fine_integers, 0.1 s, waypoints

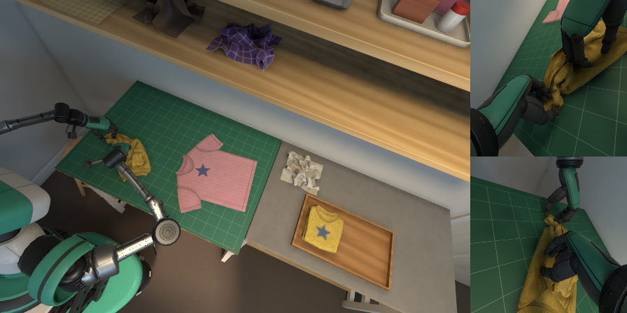R 539 -36 19, 1 0 -100, 69 72 1, 27, tips 14 26 125, 21 68 125, 5 68 125, -13 70 122, -27 71 109. L 613 94 16, -1 -1 -100, -71 70 0, 24, tips 18 -27 125, 21 -66 126, 4 -65 125, -12 -66 122, -28 -68 109. Base. Camera 249 -604 1007, 48 10 -87, 40 -91 12
53950,-3561,1859,11636,29088,39,2737,1424,2579,12492,2148,6825,12528,469,6807,12541,-1315,6956,12174,-2738,7105,10939,61336,9437,1641,12040,-28892,119,2366,1780,-2668,12484,2085,-6565,12551,380,-6503,12538,-1225,-6621,12177,-2757,-6805,10925,0,0,0

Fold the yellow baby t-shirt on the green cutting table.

52513,-3030,1850,13186,28534,-78,2775,1512,2512,12422,2153,6778,12527,383,6793,12545,-1319,6956,12183,-2736,7118,10940,61747,9079,1425,10395,-29567,220,2328,1367,-2901,12389,2099,-6568,12540,368,-6674,12600,-1228,-6625,12181,-2733,-6744,10922,11,-9,-4
